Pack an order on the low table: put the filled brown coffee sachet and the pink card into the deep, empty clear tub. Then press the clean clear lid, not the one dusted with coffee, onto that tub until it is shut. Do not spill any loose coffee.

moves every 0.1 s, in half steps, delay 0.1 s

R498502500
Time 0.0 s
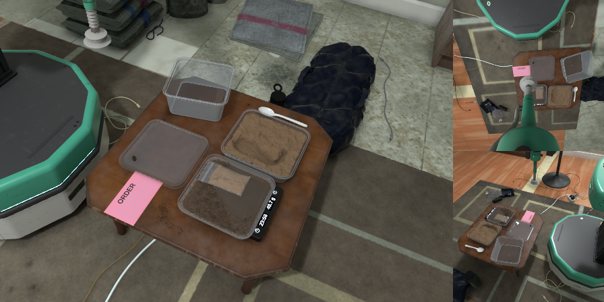C550 R453591383500600500541500591040e405464405

R500506500
R500516498e494510502
R500530498e494526502
R498542500e494536502
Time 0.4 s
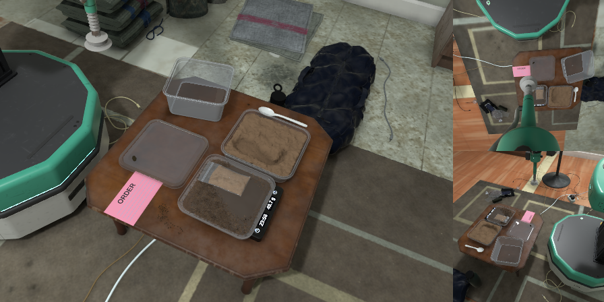C550 R453594383500600500541500591040e406466405

R498552500e500540500
R498552500e500540500
R500546498e496538502
R500542498e492536502
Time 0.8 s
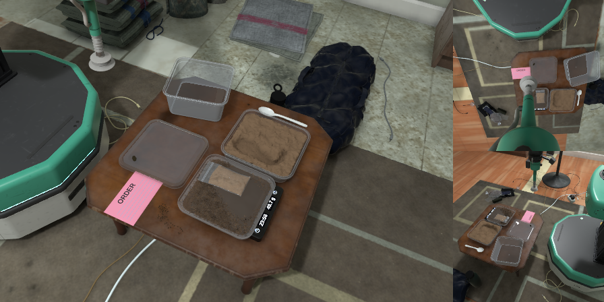C550 R453604383500600500541500591040e406475405

R498542500e492536502
R498544500e494536502
R500542500e494536502
R500540498e494536502
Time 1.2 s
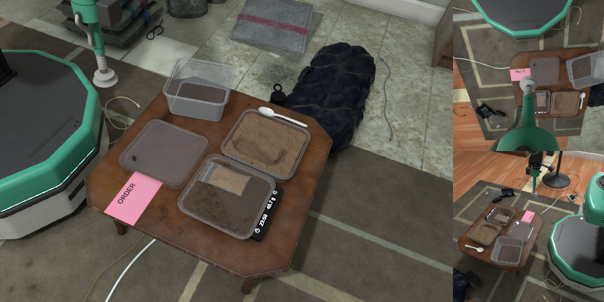C550 R453613383500600500541500591040e406484405

R500540498e494536502
R498542500e494536502
R498538500e492534504
R500526500e486526506
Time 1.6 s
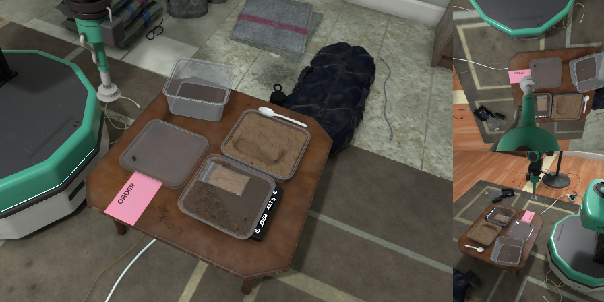C550 R453622383500600500541500591040e406493405

hold
hold
hold
hold
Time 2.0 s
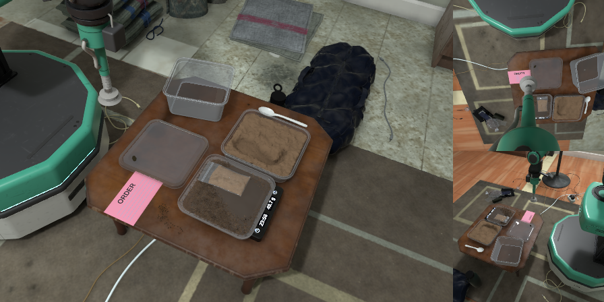C550 R453623383500600500541500591040e405497405

hold
R514510496
R534518493
R554526490500502498500
R570532488500502496500
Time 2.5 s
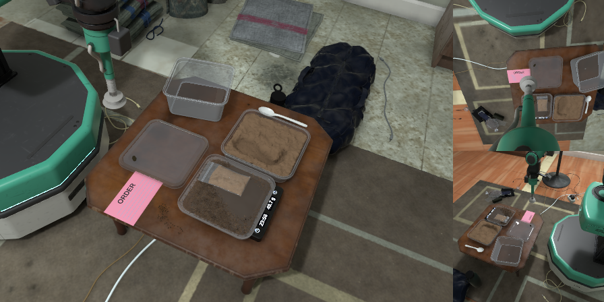C550 R456625383500600500541500591040e408499404

R584540486500502496500
R594544483500502496500
R600544481498502496500
R600544481498502494500
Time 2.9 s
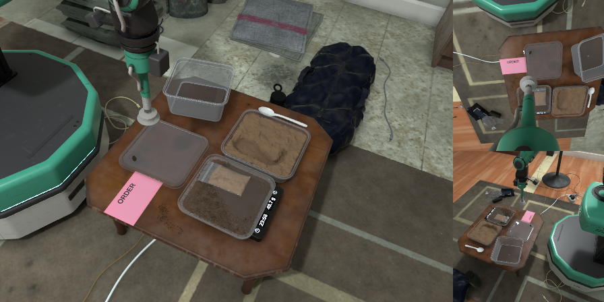C550 R474633379501600500542500591040e421510401

R600546481
R600546483500502494500
R598550483498502494500
R590556483498502494500
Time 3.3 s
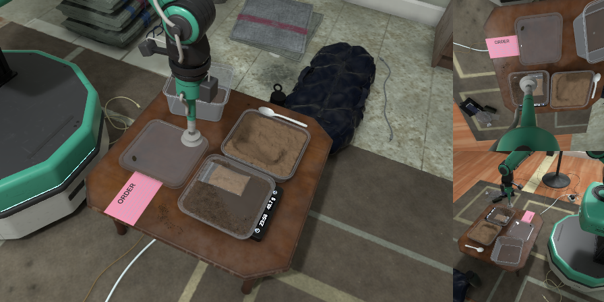C550 R496643375503600499543499590040e434528398

R570564486
R548568491500502496500
R526560495
R512546498
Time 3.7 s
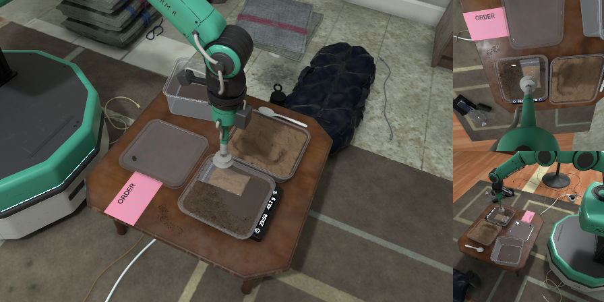C550 R511656373504600498545499589040e442551397

R506526498
hold
hold
hold
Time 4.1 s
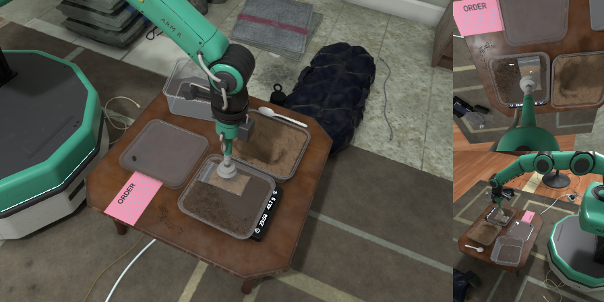C550 R513662372505600498545499589040e443558397

R500512502
R502524504
R502534506
R504534506
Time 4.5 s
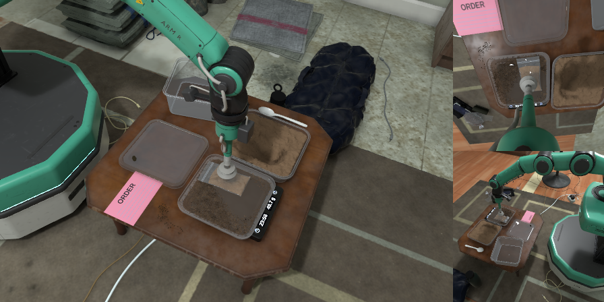C550 R513664373505600498545499589040e443560397

R502532504
R502526500
R502518498500500498500
R500514498
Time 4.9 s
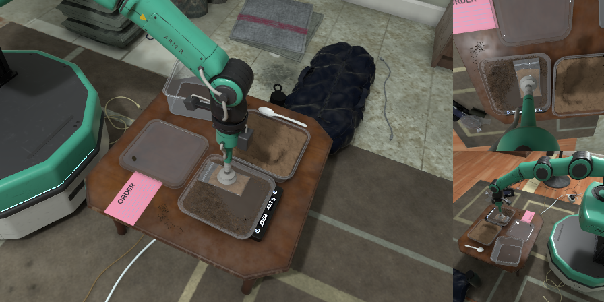C550 R514671374505600498545499589040e443567397

hold
hold
R500502500500500500460
hold
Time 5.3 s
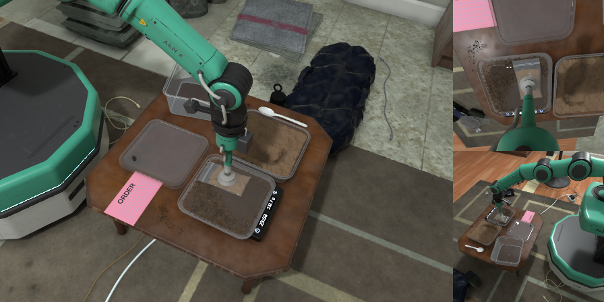C550 R514672373506600498545499589040e443568397

hold
hold
hold
hold
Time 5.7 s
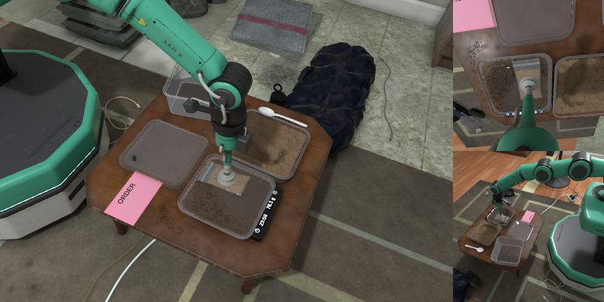C550 R513672374506600498545499589000e443569397

hold
hold
hold
hold
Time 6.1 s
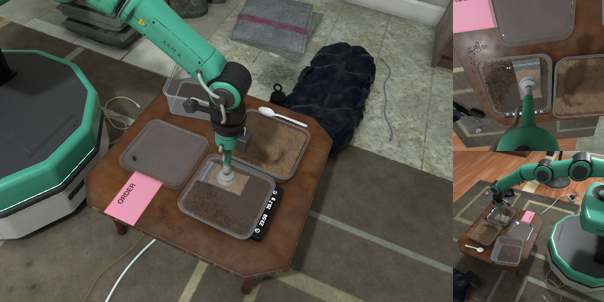C550 R513672374506600498545499589000e443569397

hold
R504506498
R506508496
hold
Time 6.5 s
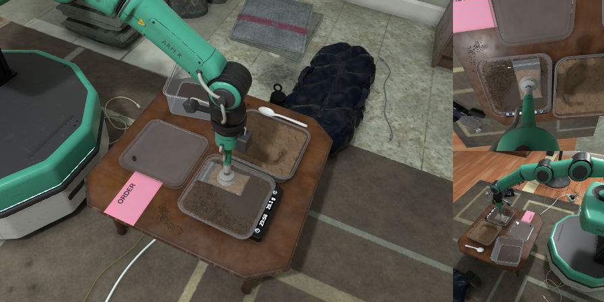C550 R513672374506600498545499589000e443570397

hold
hold
hold
hold
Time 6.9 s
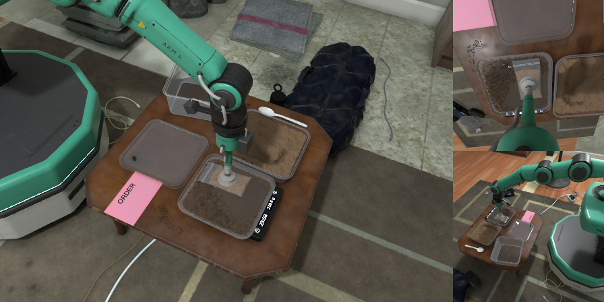C550 R514672373506600498545499589000e442571397

hold
hold
hold
hold
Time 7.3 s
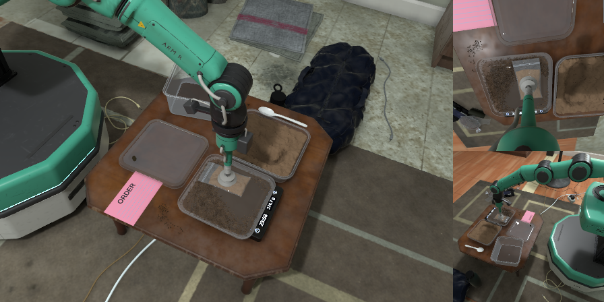C550 R514672373506600498545499589000e442571397

hold
hold
hold
hold
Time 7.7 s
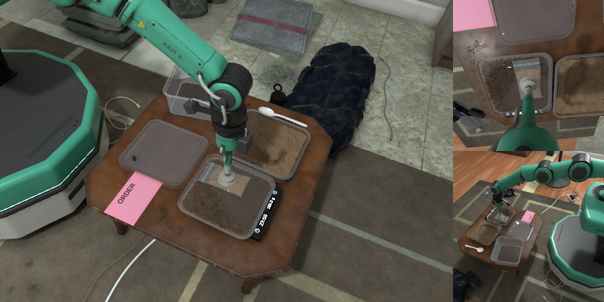C550 R514672373506600498545499589000e442571397

hold
hold
hold
hold
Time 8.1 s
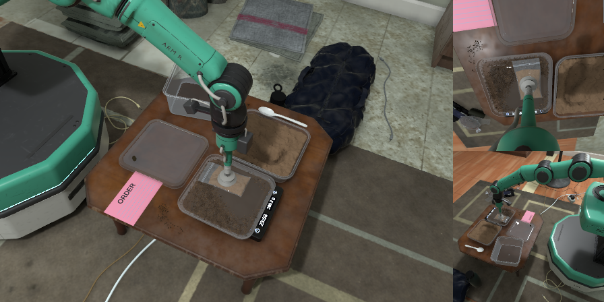C550 R514672373506600498545499589000e442571397

hold
hold
hold
hold
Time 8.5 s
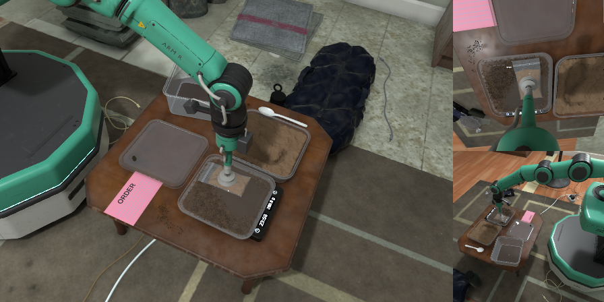C550 R514672373506600498545499589000e442571397

hold
hold
hold
hold
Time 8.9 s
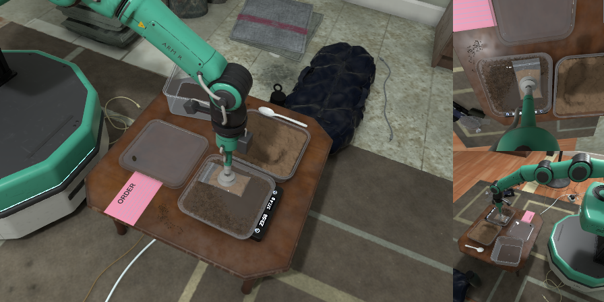C550 R514672373506600498545499589000e442571397

hold
R500490504
R498474510
R498454516
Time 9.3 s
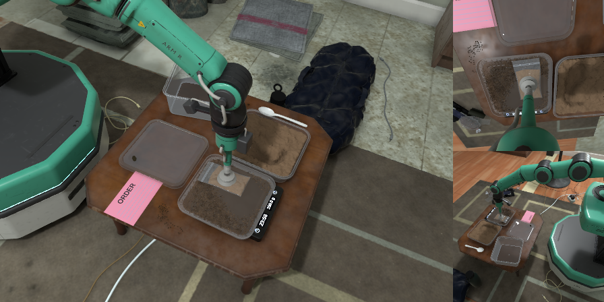C550 R513672374506600498545499589000e443569398

R493444524
R489432538500496502500
R484430556500494502500
R480440575502492502500
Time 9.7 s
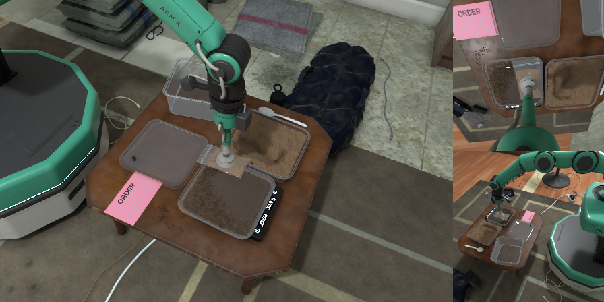C550 R512659379507600498544499590000e443552400

R478456589502488504500
R479478597500488504500
R479492599500488504500
R477500601502488502500
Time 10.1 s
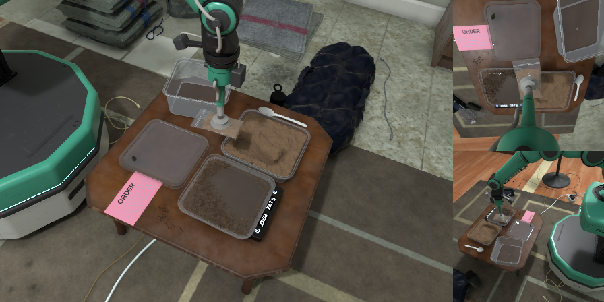C550 R508649398506600498537500593000e441536410

R479500603502488502500
R479502603502488502500
R479504601502488502500
R479504599500488502500
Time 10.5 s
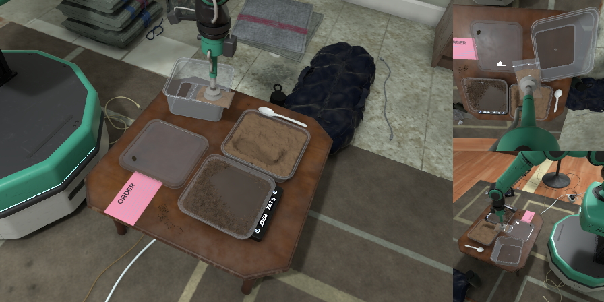C550 R503648420505600499528500596000e439531422

R481504595500488502500
R482508583502492502500
R486514566502494502500
R493522542
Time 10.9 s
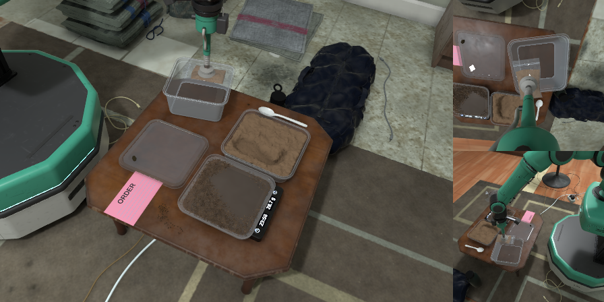C550 R499649441503600499520500598000e437530432

R499526522
R500518508
R500508502
hold
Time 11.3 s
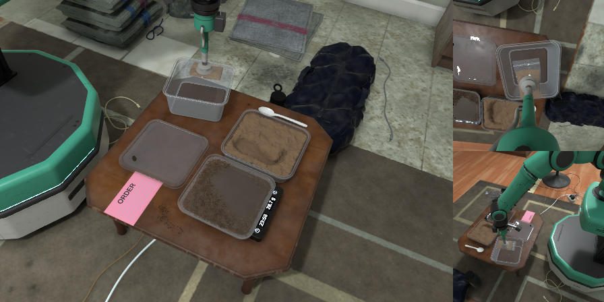C550 R498653447503600499519500598000e438533436

R500504498
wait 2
R500502500
R498502500
hold
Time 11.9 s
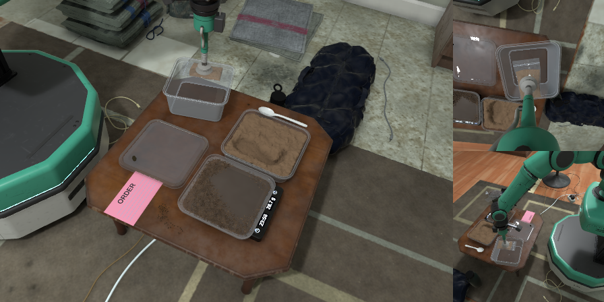C550 R497653447503600500519500598000e438533436

hold
hold
R500516502
R498532506
R496548506
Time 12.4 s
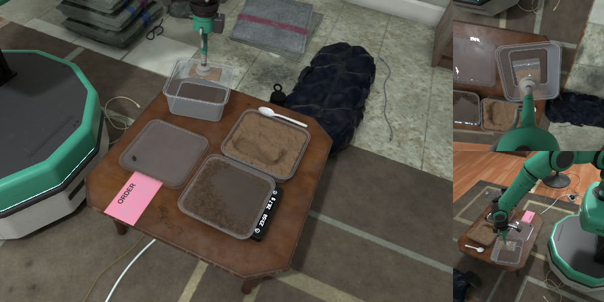C550 R497655447503600499519500598000e438533436

R500558506500500498500
R500568504
R500572502
R500564500
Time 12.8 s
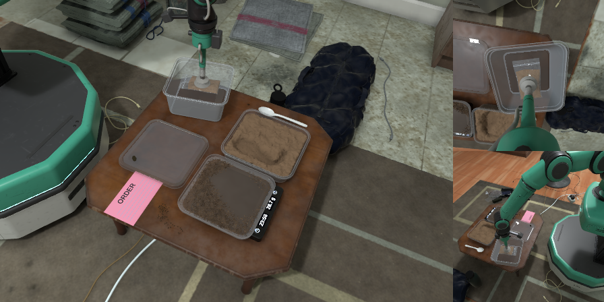C550 R496667448503600499519500598000e440542437

R500554500
R502538500
R502528500
R502518500
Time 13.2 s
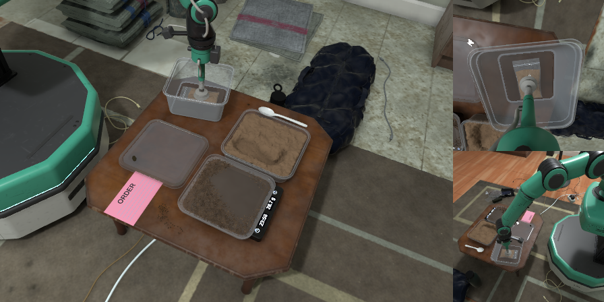C550 R496677448503600499519500598000e442551438

R500514498500500500530
hold
hold
hold
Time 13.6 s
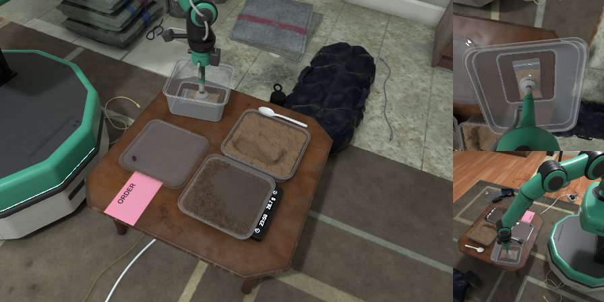C550 R497679448503600499519500598040e442553438

R500500500
hold
hold
R500484500
R500464500
